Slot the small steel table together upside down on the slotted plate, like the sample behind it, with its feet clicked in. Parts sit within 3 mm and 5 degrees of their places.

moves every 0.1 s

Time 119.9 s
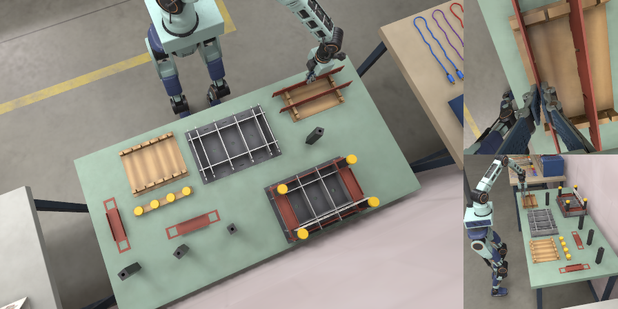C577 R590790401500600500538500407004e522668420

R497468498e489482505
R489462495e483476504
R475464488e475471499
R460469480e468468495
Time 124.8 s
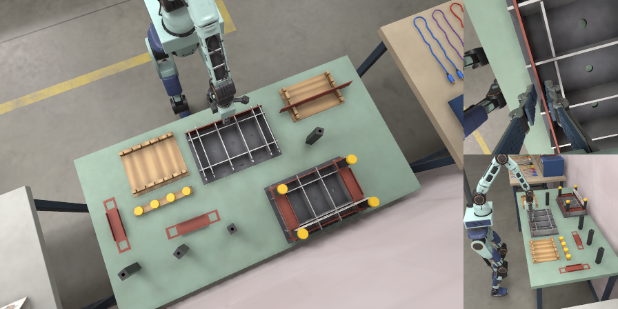C577 R494788356500600500536500407018e474643399

R514467503
R530470506
R545478510
R554484513
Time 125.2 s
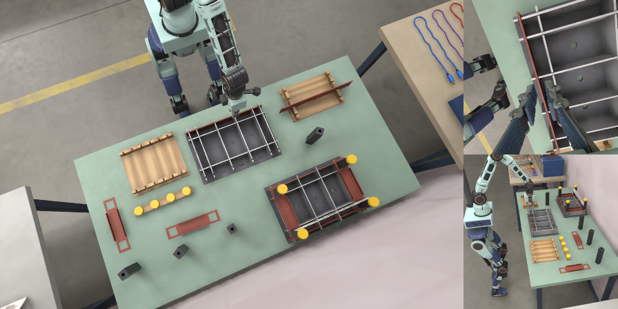C577 R506775358500600500536500407018e475638407

R558489513500499500500
R559493513
R560495514
R558496514
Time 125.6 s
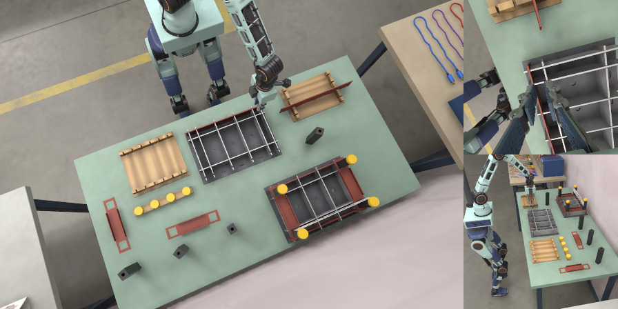C577 R532771364499600500537500407018e486642410

R559496513e529514504
R560497513500499499500e530517504
R558497513e529518503
R553497512e527518503
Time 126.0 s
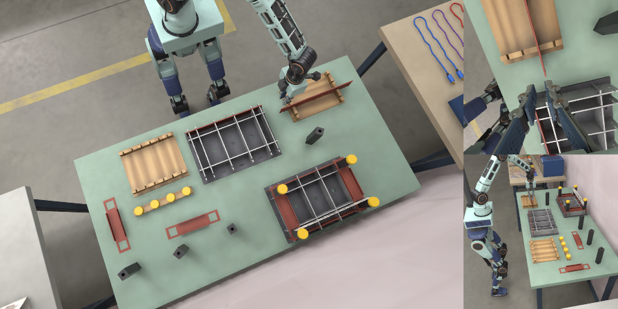C577 R558769369499600500537500407018e499649411

R545497510
R531498507
R518498504
hold
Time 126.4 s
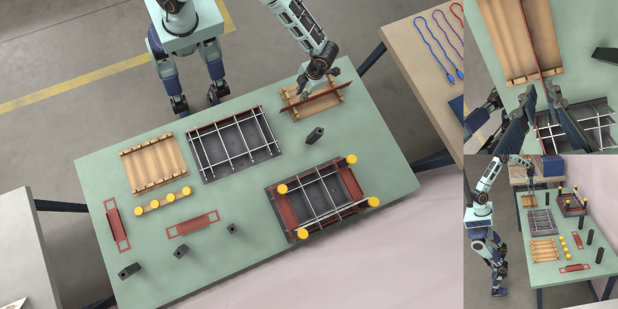C577 R573768372499600500537500407018e507655412

hold
hold
hold
R508502503
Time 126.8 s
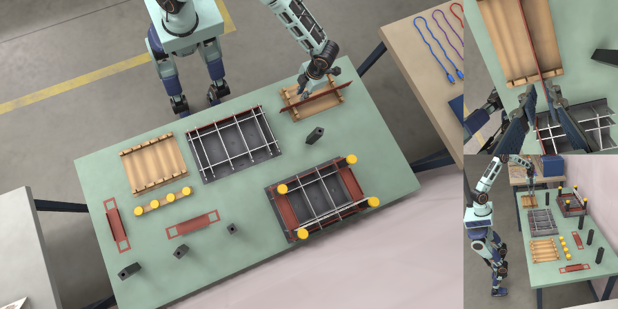C577 R573768373500600500537500407018e507655412

R518506507
R529512512500499500500
R536516516
R538520517
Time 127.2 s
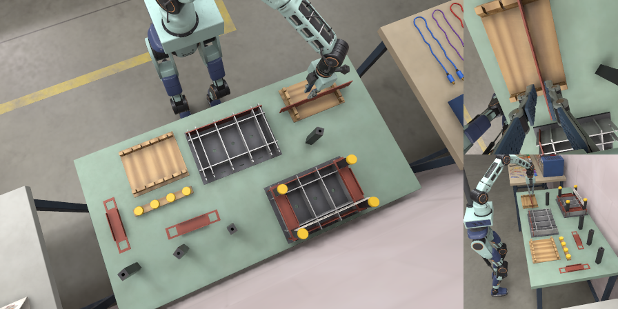C577 R585773377500600500538500408018e515663412

R536524516
R527530512
R517533507
R508529503
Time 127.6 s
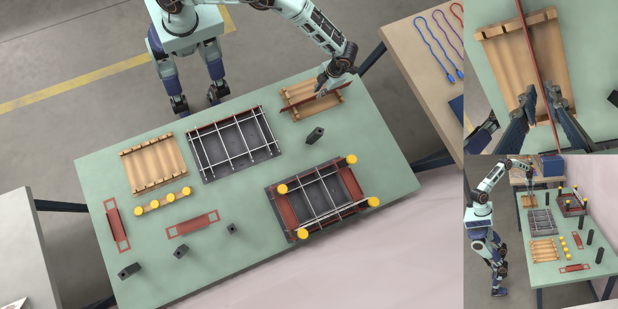C577 R597786382499600500538500408018e524677413

R502522501
R500512500
hold
hold
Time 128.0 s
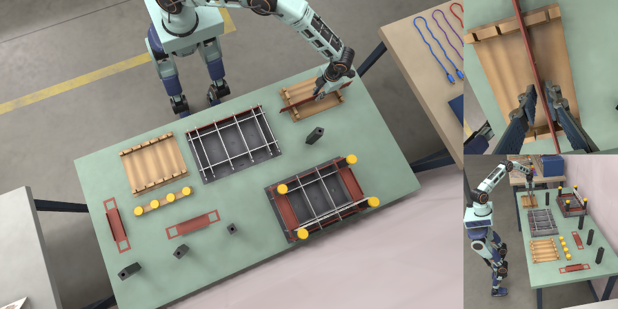C577 R597792383500600500538500408018e526680413

R500499500500500500482
hold
hold
hold
